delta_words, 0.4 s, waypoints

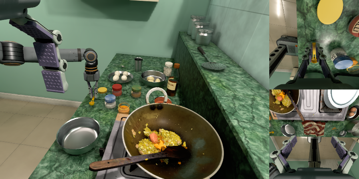R -99 107 100, 0 100 0, -13 0 -99, 106. L -215 506 715, 1 99 -14, 100 0 7, 10. Camera 543, 2 54 84, 100 -4 0

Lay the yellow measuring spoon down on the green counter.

R near 1 tipaway 0 L left 1 down 17 tipaway 0 close 10
